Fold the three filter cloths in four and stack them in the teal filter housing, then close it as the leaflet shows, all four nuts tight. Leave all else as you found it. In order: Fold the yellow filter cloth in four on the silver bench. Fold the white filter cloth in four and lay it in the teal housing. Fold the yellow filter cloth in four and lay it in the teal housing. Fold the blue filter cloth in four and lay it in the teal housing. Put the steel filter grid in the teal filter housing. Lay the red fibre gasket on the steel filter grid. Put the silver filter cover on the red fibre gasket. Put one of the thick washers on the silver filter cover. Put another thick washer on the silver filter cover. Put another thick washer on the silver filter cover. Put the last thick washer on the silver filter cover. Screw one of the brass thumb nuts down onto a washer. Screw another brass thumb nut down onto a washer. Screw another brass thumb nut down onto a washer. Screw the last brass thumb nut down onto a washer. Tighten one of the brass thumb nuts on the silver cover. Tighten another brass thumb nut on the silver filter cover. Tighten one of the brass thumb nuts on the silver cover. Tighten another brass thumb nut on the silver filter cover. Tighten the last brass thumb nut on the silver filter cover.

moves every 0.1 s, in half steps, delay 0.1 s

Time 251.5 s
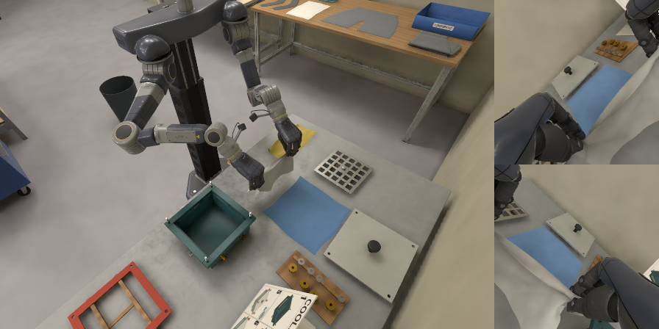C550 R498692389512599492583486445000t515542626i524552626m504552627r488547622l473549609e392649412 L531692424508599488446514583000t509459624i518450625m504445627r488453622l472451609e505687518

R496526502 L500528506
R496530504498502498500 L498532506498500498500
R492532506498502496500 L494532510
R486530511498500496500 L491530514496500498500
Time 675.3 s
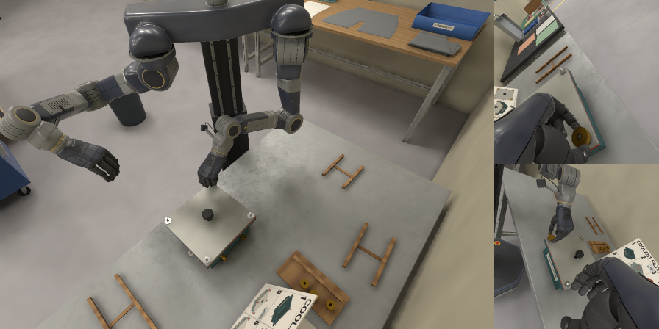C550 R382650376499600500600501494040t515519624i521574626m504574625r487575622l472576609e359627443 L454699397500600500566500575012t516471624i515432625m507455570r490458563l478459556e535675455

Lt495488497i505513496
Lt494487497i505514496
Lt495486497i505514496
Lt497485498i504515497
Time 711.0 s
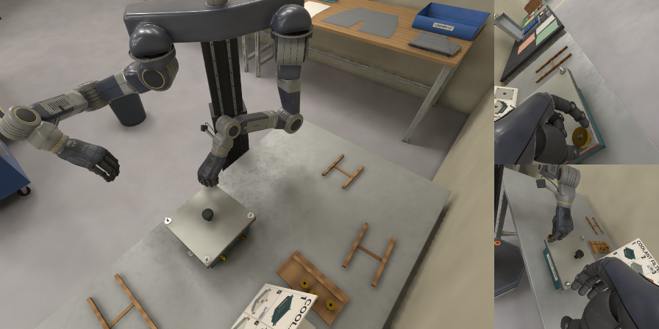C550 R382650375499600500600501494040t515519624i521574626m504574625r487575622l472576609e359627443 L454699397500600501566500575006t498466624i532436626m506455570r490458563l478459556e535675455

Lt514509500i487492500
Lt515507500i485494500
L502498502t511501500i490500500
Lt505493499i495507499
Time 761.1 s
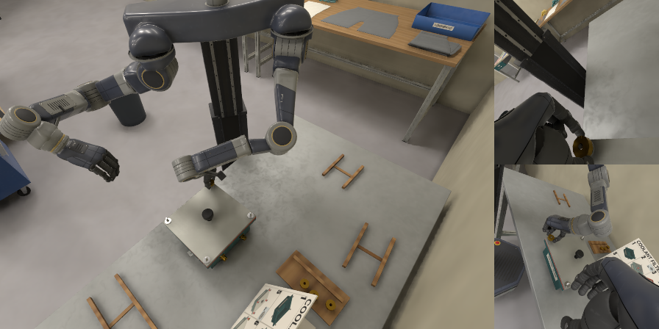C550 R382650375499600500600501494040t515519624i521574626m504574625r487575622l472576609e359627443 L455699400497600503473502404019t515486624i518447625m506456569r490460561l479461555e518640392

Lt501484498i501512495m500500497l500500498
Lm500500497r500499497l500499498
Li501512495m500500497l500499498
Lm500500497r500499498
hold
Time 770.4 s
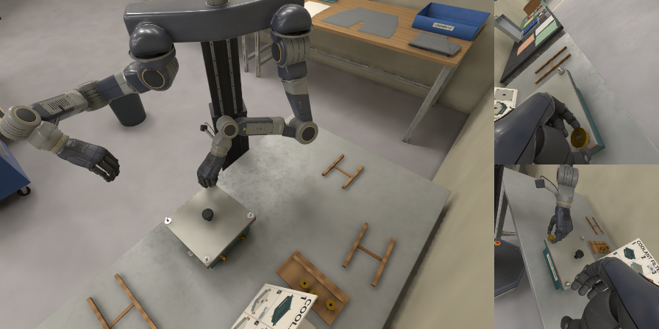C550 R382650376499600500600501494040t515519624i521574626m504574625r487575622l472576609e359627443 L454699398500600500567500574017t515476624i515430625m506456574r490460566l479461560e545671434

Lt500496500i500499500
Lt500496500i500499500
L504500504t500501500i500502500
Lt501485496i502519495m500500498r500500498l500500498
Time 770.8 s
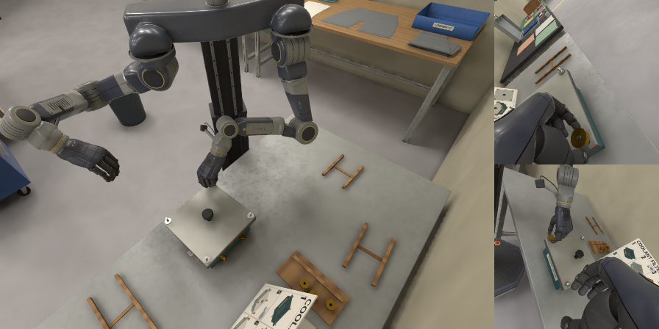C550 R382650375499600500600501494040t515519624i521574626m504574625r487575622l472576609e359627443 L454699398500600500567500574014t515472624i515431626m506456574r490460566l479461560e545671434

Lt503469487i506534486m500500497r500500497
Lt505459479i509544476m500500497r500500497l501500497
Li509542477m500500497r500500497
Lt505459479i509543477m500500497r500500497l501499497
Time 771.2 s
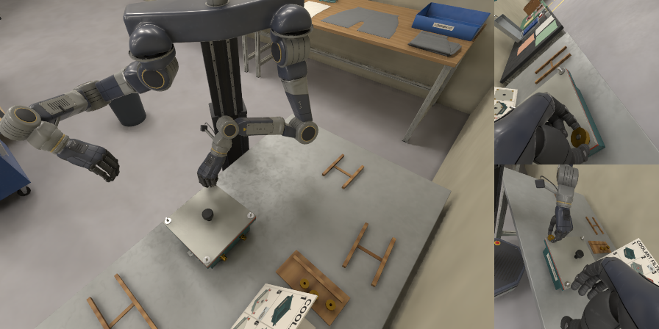C550 R382650375499600500600501494040t515519624i521574626m504574625r487575622l472576609e359627443 L454699398500600500567500574010t516470624i515434625m506456572r490460564l478461558e545671434

Lm500500497r500500497
Li509543476m500500497r500500497l500500498
Lm500500497r500500497l500500498
hold
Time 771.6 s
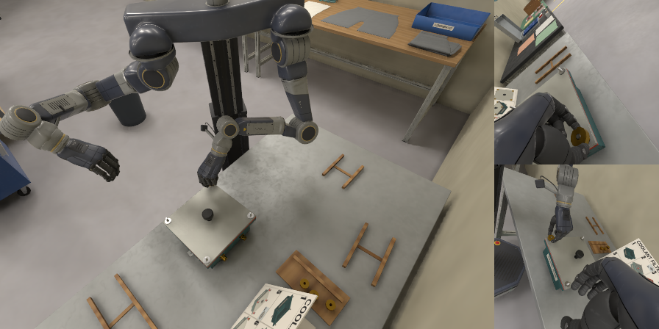C550 R382650376499600500600501494040t515519624i521574626m504574625r487575622l472576609e359627443 L454699398500600500567500574009t516469624i515433625m507456568r490460560l479460555e545671434

Lm500500497r500499498l500499498
hold
hold
Lt504460479m500499498r500499498l500499499
hold
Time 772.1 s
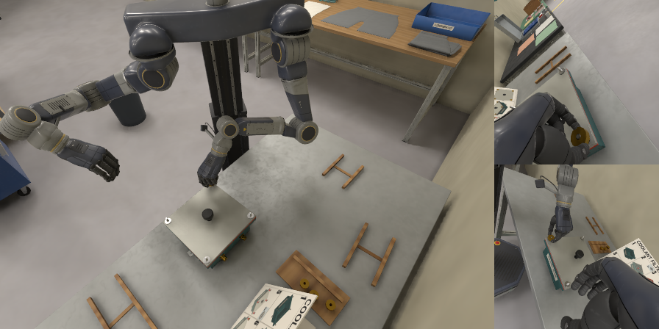C550 R382650375499600500600501494040t515519624i521574626m504574625r487575622l472576609e359627443 L454699398500600500567500574010t516469624i515433625m507455563r490458557l478459552e545671434

hold
L502498502500506500500r499498499
L502498502500512500500
L502498504500514500500
L500498504500514500500
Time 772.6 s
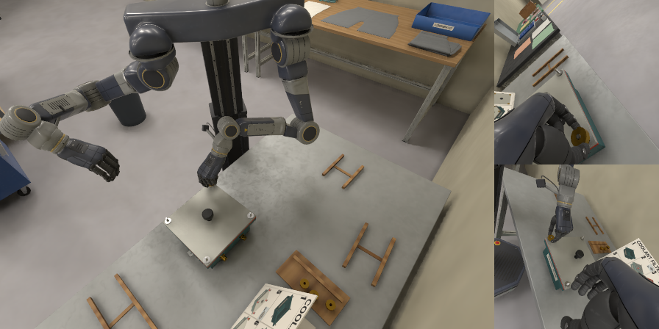C550 R382650376499600500600501494040t515519624i521574626m504574625r487575622l472576609e359627443 L454699398501600500571500571010t517469624i515433625m507455563r490457556l478458551e546670433

L500498504500514500500
L500498504500514502500
L500498504500516502500
L500498504500516500500
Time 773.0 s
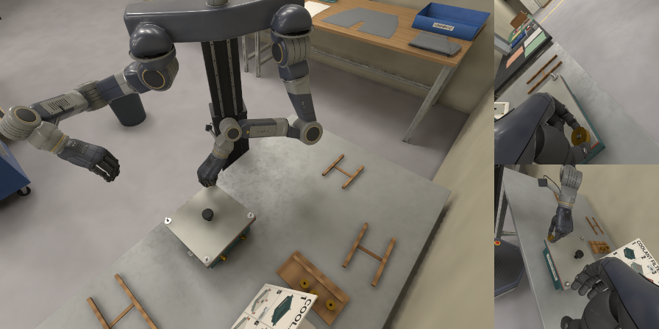C550 R382650375499600500600501494040t515519624i521574626m504574625r487575622l472576609e359627443 L454699397500600500577500563010t519469624i515433625m507455563r490457556l478458551e548669431

L500498504500516500500
L498498506500516500500t499461479i509544476
L498498506500514500500
L498498506500514502500
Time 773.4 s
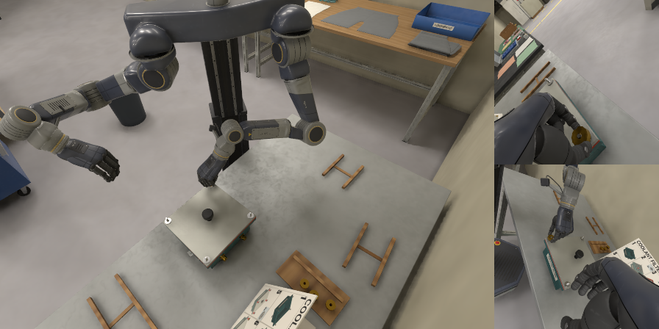C550 R382650375499600500600501494040t515519624i521574626m504574625r487575622l472576609e359627443 L454699397501600499584500555010t521469624i515433625m507455563r490457556l478458551e550667428

L498498506500516502500t497461480
L498498506500516500500
hold
Lt495461479i509544475
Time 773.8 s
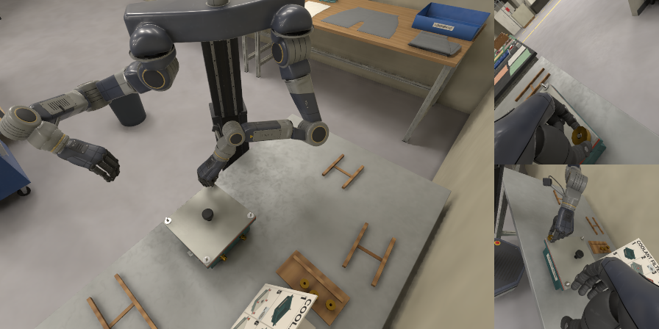C550 R382650375499600500600501494040t515519624i521574626m504574625r487575622l472576609e359627443 L455699397501600499588500547010t521469624i515433625m507455563r490457556l478458551e552666425

hold
hold
hold
hold
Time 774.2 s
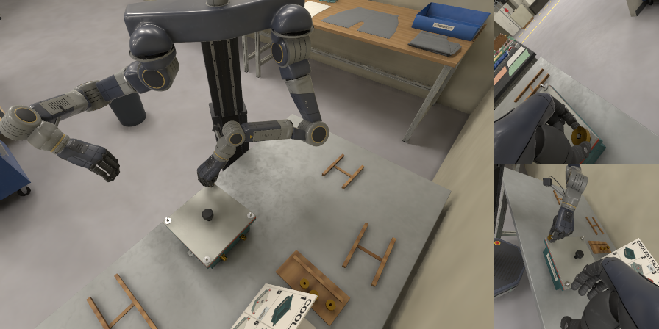C550 R382650375499600500600501494040t515519624i521574626m504574625r487575622l472576609e359627443 L454699397501600499588500547010t519468623i515433625m507455563r490457556l478458551e552666425

L498498506502508502500t496461480i509545475
L498498504502514500500
L498498504500516500500e509484474
L498498506500516500500
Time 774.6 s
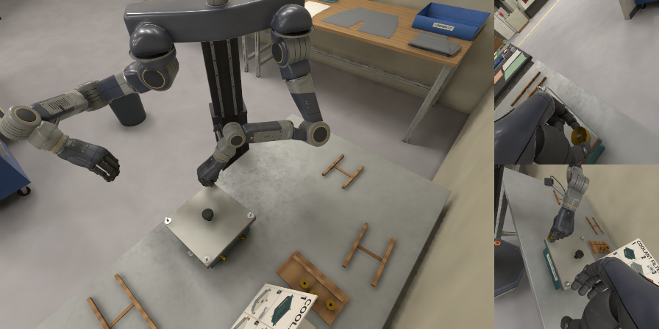C550 R382650375499600500600501494040t515519624i521574626m504574625r487575622l472576609e359627443 L454699397501600500591499542010t519469624i515433625m507455563r490457556l478458551e553665423

L498498506500516502500
L498498506500518502500
L498498506500518500500t495461480
L498498506500516500500
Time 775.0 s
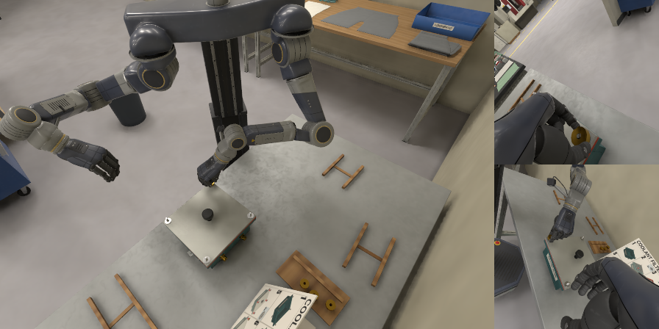C550 R382650375499600500600501494040t515519624i521574626m504574625r487575622l472576609e359627443 L454699397500600499595500532010t519469624i515433625m507455563r490457556l478458551e555662419

L498498506500516500500
L498498506500516500500
hold
L498498506502506502500
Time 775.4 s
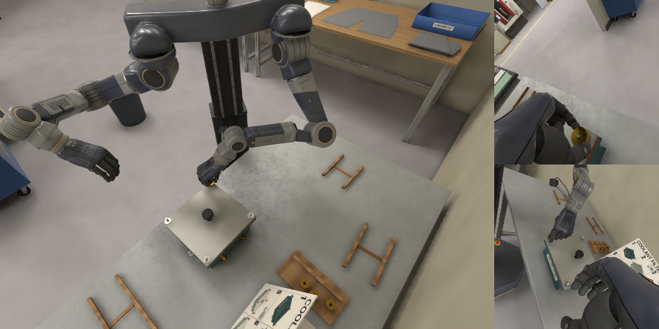C550 R382650375499600500600501494040t515519624i521574626m504574625r487575622l472576609e359627443 L454699397501600499597500523010t519469624i515433625m507455563r490457556l478458551e555660416

hold
Lt494461479i508546474
L498498506500504500500
L498498506500510500500
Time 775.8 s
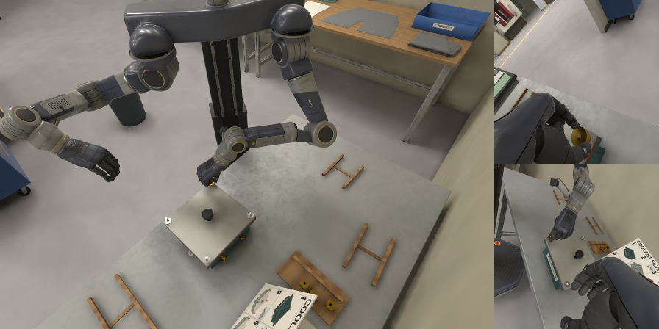C550 R382650375499600500600501494040t515519624i521574626m504574625r487575622l472576609e359627443 L454699397500600500598500522010t519469624i515433625m507455563r490457556l478458551e556659416

L498498506500518500500
L498498506500522500500
L498498506500522500500
L500498504500522500500t493461480
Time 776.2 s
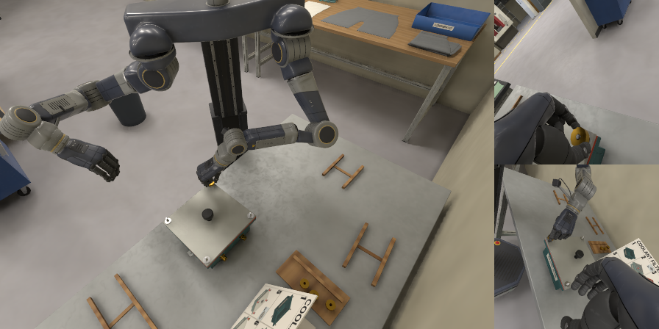C550 R382650375499600500600501494040t515519624i521574626m504574625r487575622l472576609e359627443 L454699398500600500599500513010t519469624i515432625m507455563r490457556l478458551e556657413

L502498490498520500500i505541477
L502498488498520500500
L501496478496518502500t509463480i504527483
L493496480498518502500t510462479i502512493
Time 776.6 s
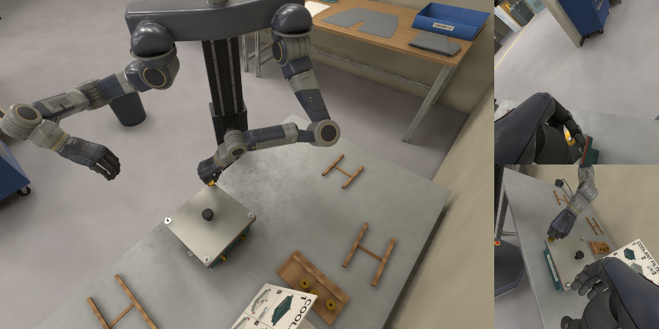C550 R383649377499600500600501494040t515519624i521574626m504574625r487575622l472576609e359627443 L456700401501600501600499496000t510462622i520465612m507455563r490457556l478458551e556655410

L489494480498518502500t510464480i502509495e493480472
L487494480496514502500t510464480i502510494
Lt510462479i502510493
Li502510493
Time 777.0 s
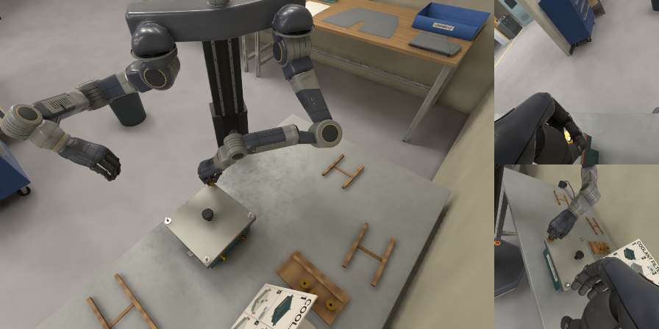C550 R383649376499600500600501494040t515519624i521574626m504574625r487575622l472576609e359627443 L456700401501600501599499484000t510462622i520466614m507455563r490457556l478458551e556652406

L496500498500500500500
hold
L492500494t510463479i504512491
hold
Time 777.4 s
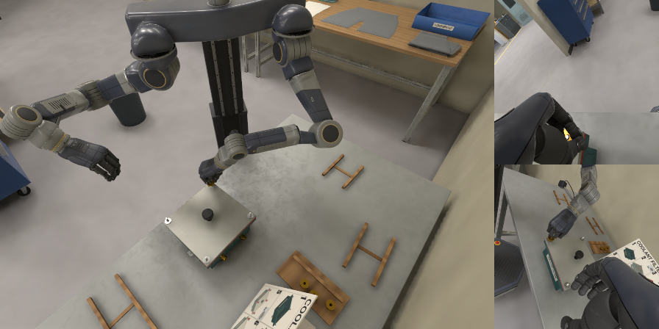C550 R383650376499600500600501494040t515519624i521574626m504574625r487575622l472576609e359627443 L457700401502600501599498484000t510457621i521468613m507455563r490457556l478458551e556652406

Lt509466480i504510492
Lt508466480
L490494500t506474486i503502497m500500502r500501501
L494492504t503497499i500482508m500501506r500502503l501502503
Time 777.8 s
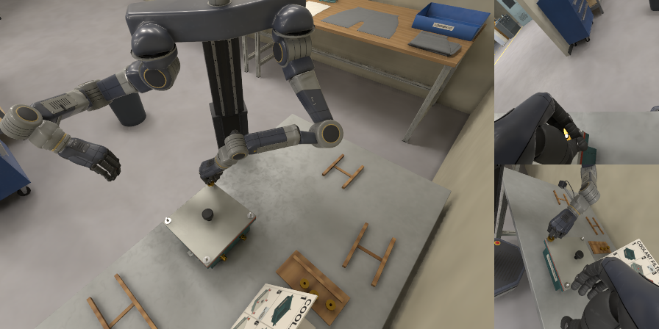C550 R383650376499600500600501494040t515519624i521574626m504574625r487575622l472576609e359627443 L457700401502600501599498484000t510456620i521469613m507455563r490457556l478458551e557652406

L494488506t501521505i498464512m500501509r501503507l500501505
L492484504t501527505i499459511m500500506l501502507
L496484502t502525504i500466508m500500506
L502484504t501512501r500500502
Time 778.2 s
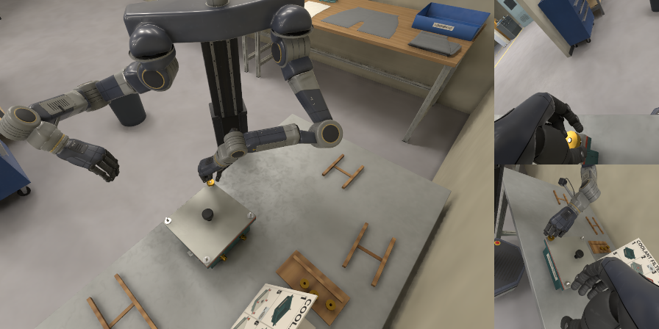C550 R382650375500600500600500494040t515519624i521574626m504574625r487575622l472576609e359627443 L456698402501600501599499484016t510475625i519432624m507456571r491460562l479460557e557652407

L506480502t502504500i499496501r500500502l500500501
L506476502i498499500l500500501
L502482502t502500499i498500500r499500502
Li498500500
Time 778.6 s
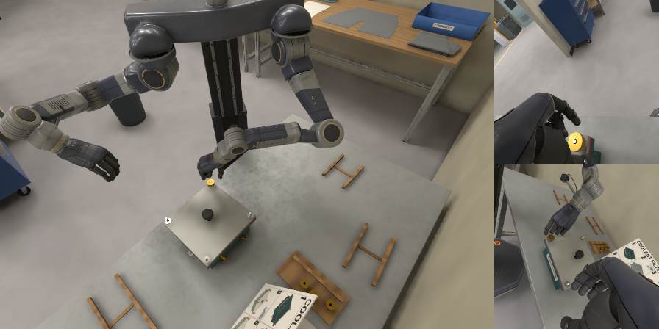C550 R382650376499600500600501494040t515519624i521574626m504574625r487575622l472576609e359627443 L457694402501600501599499484027t512482625i518424625m507456574r491460565l479461559e557651406

hold
Lt501500500i499500500r500500501
Li499501500
L502500502500496500500
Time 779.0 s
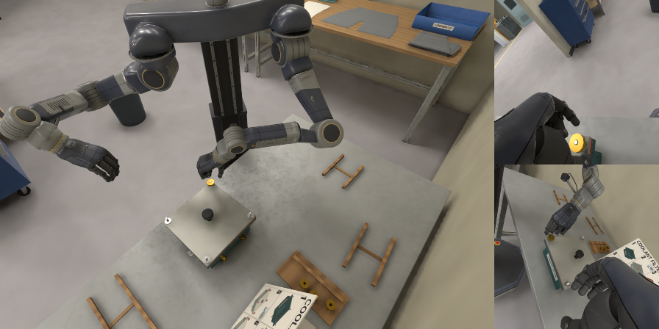C550 R382650375499600500600501494040t515519624i521574626m504574625r487575622l472576609e359627443 L456693402501600501599499484027t513482624i517424625m507456574r490460566l479461560e557650405

L502500502500490500500t502500500i499501500
L500498500500482500500t501500500i499500500
L498498498500474500500
L500500498498470500500
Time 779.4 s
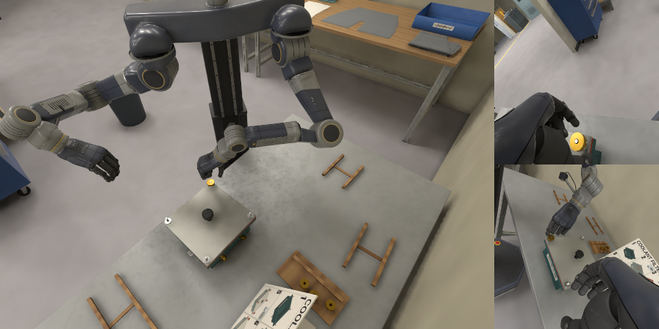C550 R382650375499600500600501494040t515519624i521574626m504574625r487575622l472576609e359627443 L456693401501600501600499494026t515482624i515425625m507456574r490460566l479461560e557652407

L500500498498466500500
L498498498498464500500e495518520
L498498498498464500500
L500500496498466500500
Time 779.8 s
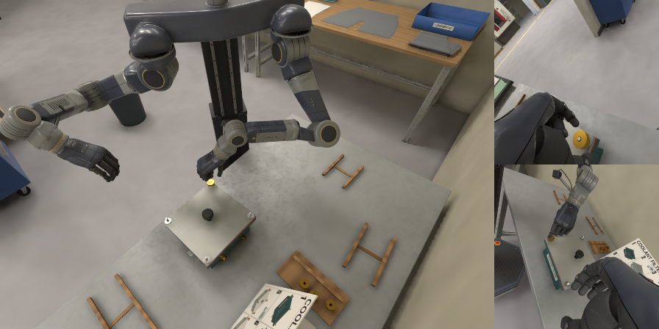C550 R382650376499600500600501494040t515519624i521574626m504574625r487575622l472576609e359627443 L455693400501600501598499520027t515482624i515425625m507456574r490460566l479461560e557656411

L500500496500466500500
L498498498500464500500
L498498498498464500500
L498500498498464500500
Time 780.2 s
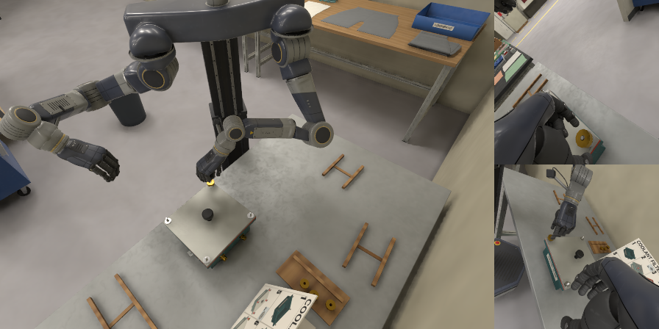C550 R382650375499600500600501494040t515519624i521574626m504574625r487575622l472576609e359627443 L455693399501600501589499545027t515482624i515425625m507456574r490460566l479461560e554661417

L498500498498464500500
L498498498498466500500
L500498498498466500500
L500500498498464500500
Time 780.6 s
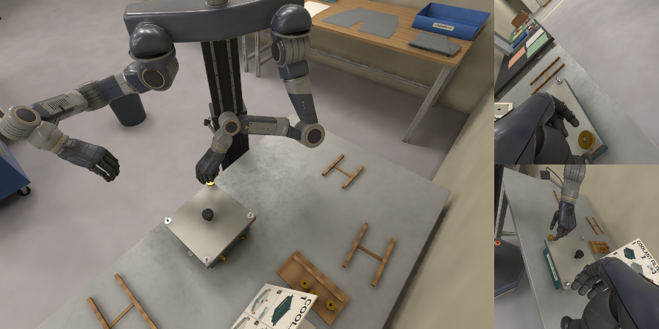C550 R382650376499600500600501494040t515519624i521574626m504574625r487575622l472576609e359627443 L454693398500600500574500568027t515482624i515425625m507456574r490460566l479461560e549666424

L498500498498464500500
L498500498500468500500e472506501
L498500498500470500500
L500498498498476500500
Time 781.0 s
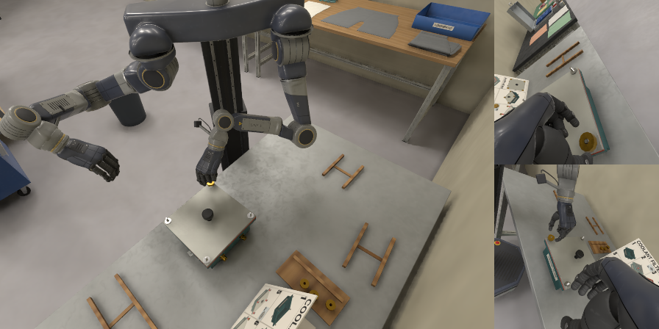C550 R382650376499600500600501494040t515519624i521574626m504574625r487575622l472576609e359627443 L454693397500600500554500584027t515482624i515425625m507456574r490460566l479461560e542669427

L500498500498482500500
L500500502500490500500
L502500502500496500500
hold
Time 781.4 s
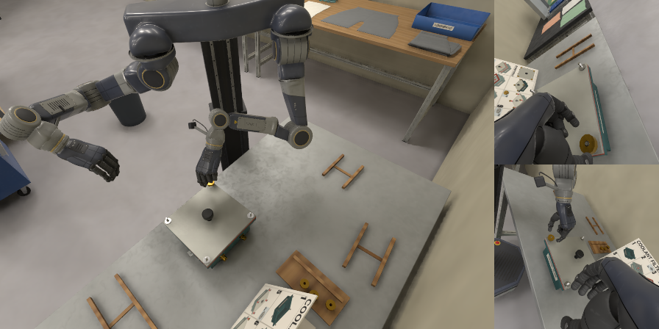C550 R382650375499600500600501494040t515519624i521574626m504574625r487575622l472576609e359627443 L453693397500600500544500590027t515482624i515425625m507456574r490460566l479461560e539669426

hold
L502500504
L504504504
L508508506
L510512506
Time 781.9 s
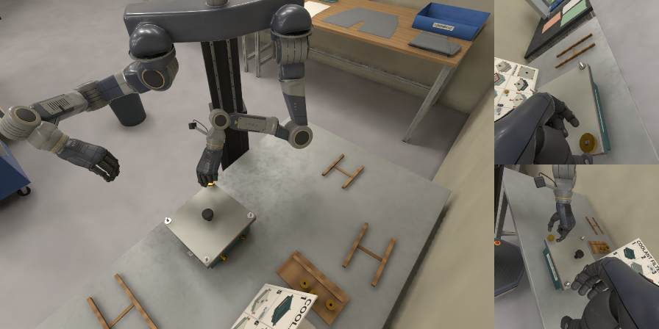C550 R382650375499600500600501494040t515519624i521574626m504574625r487575622l472576609e359627443 L454694397501600500543500590027t515482624i515425625m507456574r490460566l479461560e539669427

L508512506500500502500
L506514506
L504514504
L502514502
